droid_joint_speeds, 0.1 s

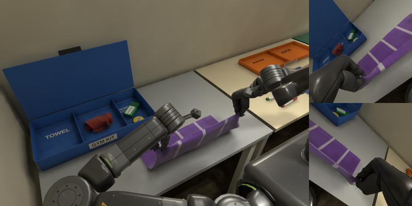R joints 92 59 -68 135 72 -93 67, 400 -194 158, -16 -1 -99, 98 8 -16, 0, tips 14 38 124, 21 50 126, 2 48 125, -13 47 122, -28 49 109. L joints 105 59 -83 134 74 -88 71, 401 185 159, -16 2 -99, -98 8 16, 0, tips 13 -37 124, 22 -49 125, 1 -50 126, -12 -46 122, -28 -49 109. Torso joints 187. Base. Camera -29 429 777, 69 -35 -64, -47 -88 -3

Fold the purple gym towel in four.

[-0.17, 0.12, -0.37, 0.20, -0.29, 0.21, 0.17, 1.00, 0.000, 0.000, 0.000, 0.000, 0.000, 0.000, 0.000, 0.000, 0.000, 0.000, 0.000, 0.000, 0.000, 0.000, 0.000, -0.29, 0.05, -0.22, 0.18, -0.32, 0.08, 0.15, 1.00, 0.000, 0.000, 0.000, 0.000, 0.000, 0.000, 0.000, 0.000, 0.000, 0.000, 0.000, 0.000, 0.000, 0.000, 0.000, 0.006, 0.000, 0.000, 0.00]
